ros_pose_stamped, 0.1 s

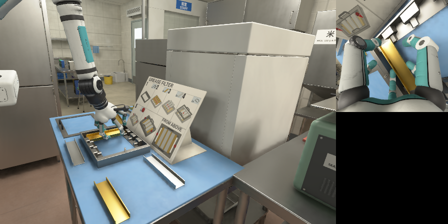R 500 -54 40, 41 22 -88, -91 10 -40, 83, tips 0 -51 147, 48 -16 147, 27 41 146, -27 41 146, -48 -16 147. Base. Camera 221 -859 408, 56 77 -32, 82 -58 4
pose: {position: {x: 0.4998, y: -0.0536, z: 0.0403}, orientation: {x: -0.669, y: 0.704, z: -0.063, w: 0.232}}
gripper: {position: 0.0833}
thumb: {thumb_x: 0.0000, thumb_y: -0.0509, thumb_z: 0.1468}
index: {index_x: 0.0478, index_y: -0.0158, index_z: 0.1468}
middle: {middle_x: 0.0265, middle_y: 0.0412, middle_z: 0.1463}
ring: {ring_x: -0.0265, ring_y: 0.0413, ring_z: 0.1462}
little: {little_x: -0.0478, little_y: -0.0158, little_z: 0.1468}
base: {forward: 0.0000, left: 0.0000, turn_left: 0.000}

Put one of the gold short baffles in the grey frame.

pose: {position: {x: 0.5020, y: -0.0540, z: 0.0435}, orientation: {x: -0.669, y: 0.703, z: -0.062, w: 0.232}}
gripper: {position: 0.0902}
thumb: {thumb_x: 0.0000, thumb_y: -0.0532, thumb_z: 0.1468}
index: {index_x: 0.0500, index_y: -0.0165, index_z: 0.1468}
middle: {middle_x: 0.0261, middle_y: 0.0454, middle_z: 0.1455}
ring: {ring_x: -0.0265, ring_y: 0.0463, ring_z: 0.1452}
little: {little_x: -0.0500, little_y: -0.0165, little_z: 0.1468}
base: {forward: -0.0002, left: -0.0002, turn_left: 0.000}
